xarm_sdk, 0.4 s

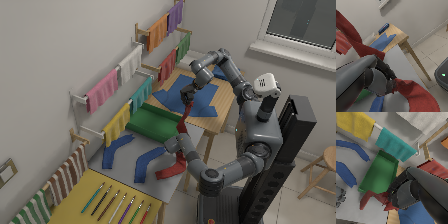R 422 -141 322, -16 9 -98, 83 -52 -18, 0, tips 16 44 121, 24 56 125, 6 56 124, -13 51 121. L 432 15 81, -1 -9 -100, 22 97 -9, 0, tips 19 -47 120, 25 -62 126, 6 -56 124, -13 -51 121. Base. Camera 465 1039 1346, 4 -73 -68, -99 -12 7
right.set_servo_cartesian([421.5, -140.6, 321.6, -169.5, 0.4, 57.9])
right.set_gripper_position(0)
right.move_thumb(16.0, 44.3, 120.9)
right.move_index(24.3, 56.1, 124.6)
right.move_middle(5.6, 56.1, 124.0)
right.move_ring(-12.9, 50.6, 120.9)
left.set_servo_cartesian([432.2, 14.6, 81.0, -174.6, 0.5, 167.2])
left.set_gripper_position(0)
left.move_thumb(18.6, -47.3, 120.2)
left.move_index(24.8, -61.5, 125.6)
left.move_middle(5.6, -55.7, 124.4)
left.move_ring(-13.0, -51.4, 120.8)
base.move(0.0, 0.0, 0.0)

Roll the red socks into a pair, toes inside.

right.set_servo_cartesian([421.6, -140.4, 321.8, -169.5, 0.4, 57.8])
right.move_thumb(20.5, 69.0, 107.9)
right.move_index(22.4, 37.9, 116.3)
right.move_middle(5.6, 47.1, 119.8)
right.move_ring(-13.0, 50.5, 120.9)
left.set_servo_cartesian([431.9, -8.8, 59.6, -167.9, 0.7, 171.5])
left.move_thumb(21.1, -68.8, 108.3)
left.move_index(22.8, -39.6, 116.6)
left.move_middle(5.6, -47.8, 120.0)
left.move_ring(-13.1, -51.4, 120.8)
